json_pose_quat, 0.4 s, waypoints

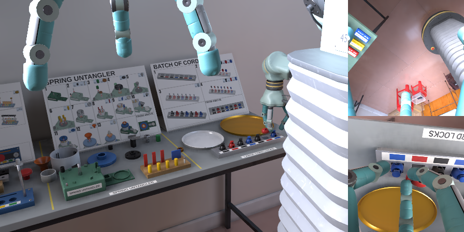R 23 -533 59, 1 0 -100, 99 -15 1, 24, tips 0 -34 146, 9 6 148, -13 8 150. L 538 261 497, 0 0 -100, 0 -100 0, 142, tips 0 82 147, 71 -41 147, -71 -41 147. Base. Camera 536 581 553, -12 -93 -34, -99 15 -5
{"right": {"position": [0.023, -0.533, 0.059], "rotation": [0.001, 0.758, 0.652, 0.003], "gripper": 0.024, "thumb": [0.000, -0.034, 0.146], "index": [0.009, 0.006, 0.148], "middle": [-0.013, 0.008, 0.150]}, "left": {"position": [0.538, 0.261, 0.497], "rotation": [0.000, -1.000, 0.000, 0.001], "gripper": 0.142, "thumb": [0.000, 0.082, 0.147], "index": [0.071, -0.041, 0.147], "middle": [-0.071, -0.041, 0.147]}, "base": [0.000, 0.000, 0.000]}

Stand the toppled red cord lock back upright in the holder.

{"right": {"position": [0.029, -0.583, 0.061], "gripper": 0.020, "index": [0.006, 0.005, 0.146], "middle": [-0.010, 0.007, 0.148]}}
